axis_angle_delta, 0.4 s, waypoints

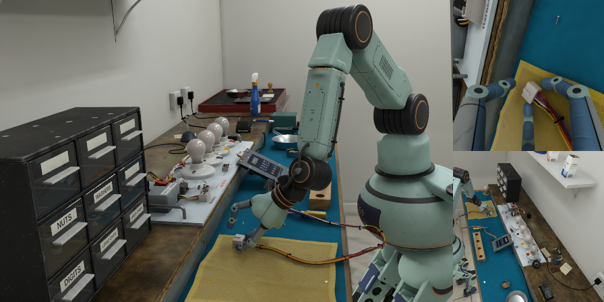R 482 177 890, 59 -37 -72, -60 39 -70, 50, tips 0 -32 147, 29 16 147, -29 16 147. Base. Camera 624 1166 1385, -11 -96 -27, -99 13 -4

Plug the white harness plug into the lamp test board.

position: -0.1 0.2 0.1; rotation: -0.50 -0.85 0.16 14.3; gripper: 5.0; thumb: 0.0 0.0 0.0; index: 0.0 0.0 0.0; middle: 0.0 0.0 0.0
